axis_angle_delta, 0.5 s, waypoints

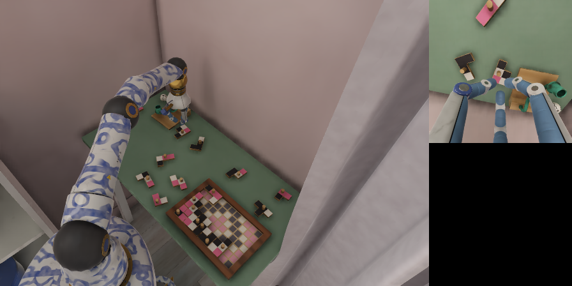R 670 -199 851, -1 0 -100, 90 43 -1, 18, tips 0 -17 146, 14 8 146, -15 9 147. Base. Camera -230 -248 1784, 64 -7 -77, -7 -100 3

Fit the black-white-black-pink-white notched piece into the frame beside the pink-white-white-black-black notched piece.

position: 0.0 -0.7 -6.4; rotation: 0.03 -1.00 0.09 0.4; gripper: 1.7; thumb: 0.0 0.1 0.0; index: -0.1 -0.1 0.0; middle: 0.1 0.0 0.0
base: 0.0 0.0 0.0
